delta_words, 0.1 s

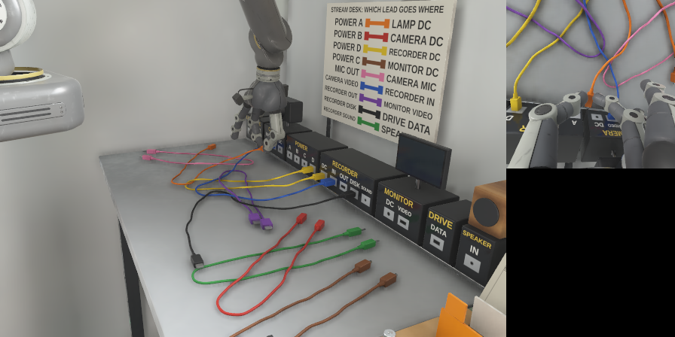R 28 333 1130, -5 99 13, -57 -13 81, 7, tips 0 -17 175, 30 95 176, 0 13 177, -30 95 176. Base. Camera 1267, 0 34 94, 100 0 0

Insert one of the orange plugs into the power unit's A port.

R right 20 down 13 near 9 tipaway 1 cw 3 tipleft 1 close 7t500516493i500500500m500477489r500500500 B500500500
